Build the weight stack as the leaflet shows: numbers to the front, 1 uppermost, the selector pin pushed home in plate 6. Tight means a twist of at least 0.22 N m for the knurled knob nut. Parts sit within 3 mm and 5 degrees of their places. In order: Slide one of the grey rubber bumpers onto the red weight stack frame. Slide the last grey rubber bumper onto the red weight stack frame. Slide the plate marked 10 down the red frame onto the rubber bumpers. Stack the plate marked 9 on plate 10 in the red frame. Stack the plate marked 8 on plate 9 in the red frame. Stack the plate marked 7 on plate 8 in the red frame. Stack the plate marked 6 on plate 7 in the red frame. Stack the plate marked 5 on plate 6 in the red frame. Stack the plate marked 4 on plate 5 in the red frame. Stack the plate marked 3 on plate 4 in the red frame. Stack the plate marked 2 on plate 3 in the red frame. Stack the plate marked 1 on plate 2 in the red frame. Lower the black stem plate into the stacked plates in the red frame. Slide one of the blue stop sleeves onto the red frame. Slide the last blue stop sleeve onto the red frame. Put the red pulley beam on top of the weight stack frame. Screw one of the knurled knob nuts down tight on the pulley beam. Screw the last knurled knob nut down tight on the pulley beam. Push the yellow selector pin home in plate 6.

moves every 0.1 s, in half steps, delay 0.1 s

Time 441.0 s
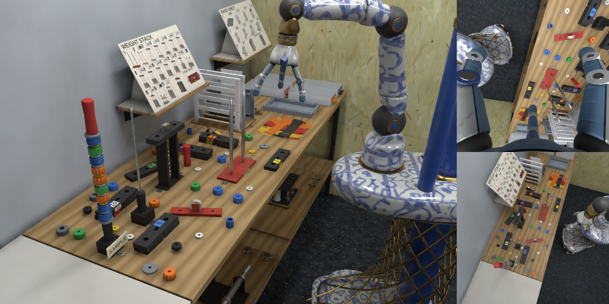C527 R542621578492599494422497563142t500418647i571541647m429541647e627570596

R500500500500500500500
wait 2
B501501500
B504503499
B508507496
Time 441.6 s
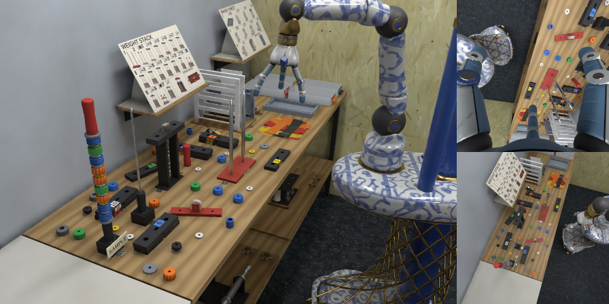C527 R542621578492599494422497563142t500418647i571541647m429541647e627570596

B513511494
B518515492
B524519491
B528523489
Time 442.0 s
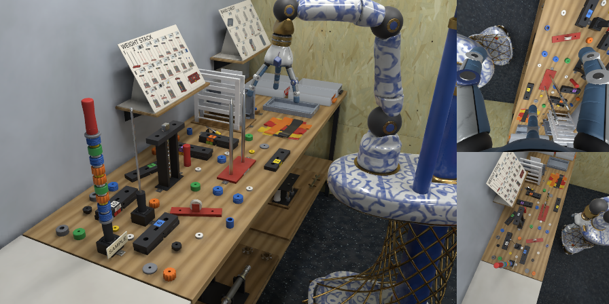C527 R536621576491599494423497564142t500418647i571541647m429541647e621570593

B532526487
B536529485
B539532484
B542535483
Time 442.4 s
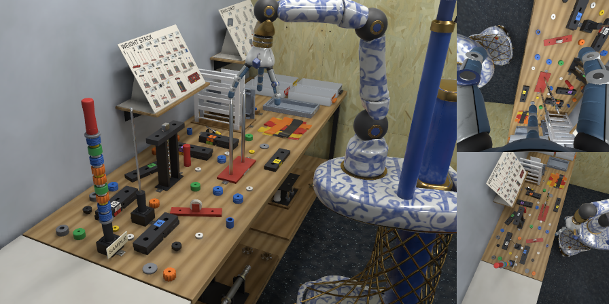C527 R520621572491599494426497567142t500418647i571541647m429541647e606570586

B545536482
B547538481
B549539480
B549540480
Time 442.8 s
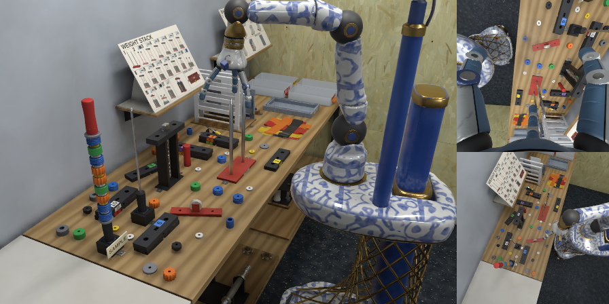C527 R498621567491599495430497571142t500418647i571541647m429541647e585570577

B550540480
B550541480
B549540480
B548539481
